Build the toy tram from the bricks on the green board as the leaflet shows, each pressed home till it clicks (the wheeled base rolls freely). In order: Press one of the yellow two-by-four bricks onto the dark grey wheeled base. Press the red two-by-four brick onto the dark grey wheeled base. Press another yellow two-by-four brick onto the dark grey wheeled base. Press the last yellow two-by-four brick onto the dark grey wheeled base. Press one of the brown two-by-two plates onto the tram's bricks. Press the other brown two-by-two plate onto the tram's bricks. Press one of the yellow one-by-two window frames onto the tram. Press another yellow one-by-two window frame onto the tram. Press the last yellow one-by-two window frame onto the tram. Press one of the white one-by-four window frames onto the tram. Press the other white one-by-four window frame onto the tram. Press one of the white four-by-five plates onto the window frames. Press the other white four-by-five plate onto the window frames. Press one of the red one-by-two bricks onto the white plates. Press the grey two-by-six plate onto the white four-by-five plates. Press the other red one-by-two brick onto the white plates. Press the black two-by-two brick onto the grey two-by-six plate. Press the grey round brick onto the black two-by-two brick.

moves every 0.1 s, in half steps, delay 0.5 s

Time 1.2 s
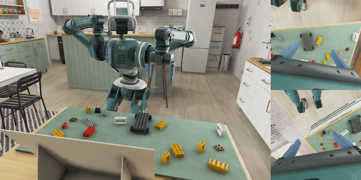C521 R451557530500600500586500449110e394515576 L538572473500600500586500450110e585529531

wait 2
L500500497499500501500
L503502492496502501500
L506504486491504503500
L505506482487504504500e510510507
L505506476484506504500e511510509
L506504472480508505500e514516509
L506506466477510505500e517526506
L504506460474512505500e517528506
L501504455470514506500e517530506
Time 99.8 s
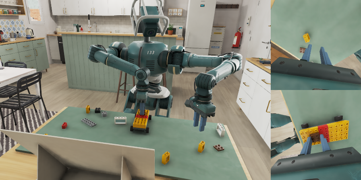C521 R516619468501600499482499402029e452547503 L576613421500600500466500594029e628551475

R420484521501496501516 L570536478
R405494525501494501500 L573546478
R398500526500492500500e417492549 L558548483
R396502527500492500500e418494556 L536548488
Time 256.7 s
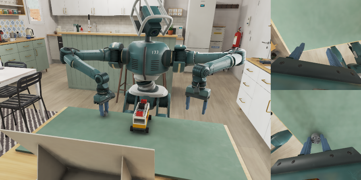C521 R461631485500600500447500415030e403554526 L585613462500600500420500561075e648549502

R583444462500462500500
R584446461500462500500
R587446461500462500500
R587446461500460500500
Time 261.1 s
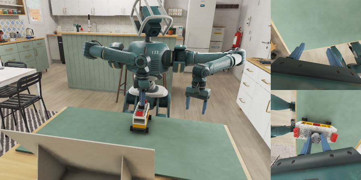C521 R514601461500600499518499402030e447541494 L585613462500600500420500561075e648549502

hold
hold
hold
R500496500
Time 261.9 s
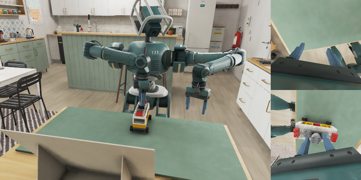C521 R514602461500600500518500402043e447541494 L585613462500600500420500561075e648549502

R463458519
R437466533
R416474542
R406480546e413490553
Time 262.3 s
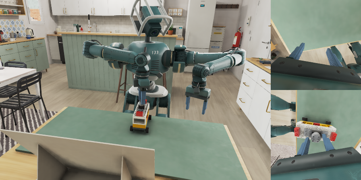C521 R514598461500600499519499402043e447539494 L585613462500600500420500561075e648549502

R403484549e412494562
R401488550e415502567
R401488550e421508573
R411488546
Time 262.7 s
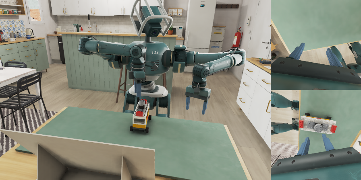C521 R507590465500600499519499402043e439535498 L585613462500600500420500561075e648549502

R426492538
R444494528
R464496518
R481498509503500503500
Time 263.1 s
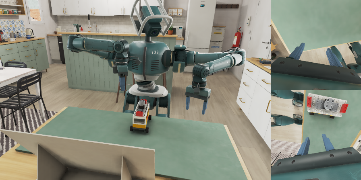C521 R486586475501600499519499402043e420535511 L585613462500600500420500561075e648549502

hold
hold
hold
hold
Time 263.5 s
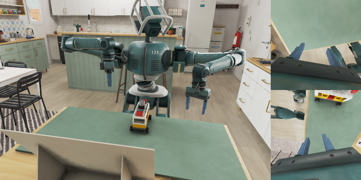C521 R470584483501600499519499402043e407537525 L585613462500600500420500561075e648549502

hold
hold
hold
hold
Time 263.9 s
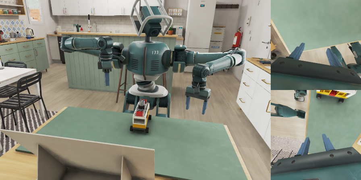C521 R467584484500600500519500402043e406538526 L585613462500600500420500561075e648549502

hold
hold
hold
hold
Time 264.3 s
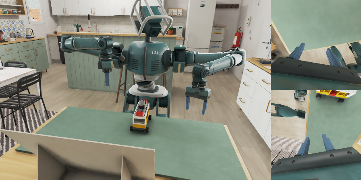C521 R467584484500600500519500402043e406538526 L585613462500600500420500561075e648549502

hold
hold
hold
hold
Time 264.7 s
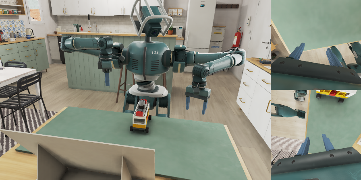C521 R467584484500600500519500402043e406538526 L585613462500600500420500561075e648549502

done
